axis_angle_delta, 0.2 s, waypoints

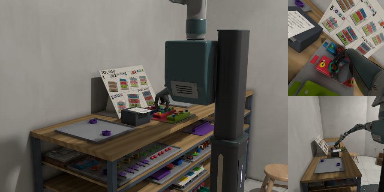R 480 -445 46, -1 -1 -100, 100 0 -1, 33, tips 15 21 124, 24 70 125, 6 69 125, -10 43 56, -22 42 51. Base. Camera -500 1061 484, 58 -79 -20, -80 -59 0

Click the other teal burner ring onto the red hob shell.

position: -0.1 0.1 -0.7; rotation: 0.08 1.00 -0.02 0.2; gripper: 1.8; thumb: 0.5 3.6 -1.3; index: -0.3 -1.9 -0.6; middle: -0.1 -1.5 -0.5; ring: 0.0 0.0 0.0; little: 0.0 0.0 0.0
base: 0.0 0.0 0.0
